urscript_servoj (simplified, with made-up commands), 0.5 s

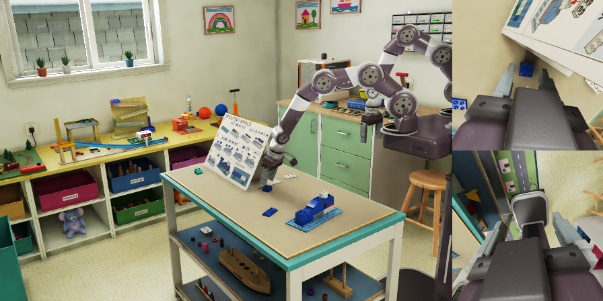R joints -30 27 20 114 0 20 31, 349 -21 165, 0 0 -100, 0 -100 0, 94. L joints 44 48 38 63 29 16 -51, 448 522 62, 30 11 -95, 33 -94 0, 49. Torso joints 741. Base. Camera -860 1507 731, 82 -49 -31, -53 -85 -5
right: servoj([-0.5301, 0.4664, 0.3449, 1.9865, -0.0046, 0.3436, 0.5345])
right: rq_move(0)
left: servoj([0.7692, 0.8349, 0.6662, 1.1034, 0.4993, 0.2750, -0.8939])
left: rq_move(122)
set_torso([0.741])
set_base([0.000, 0.000, 0.0000])

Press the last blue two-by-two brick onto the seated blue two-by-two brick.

left: servoj([0.7727, 0.8494, 0.6812, 1.0872, 0.5191, 0.2640, -0.9149])
set_base([0.000, 0.000, -0.0001])
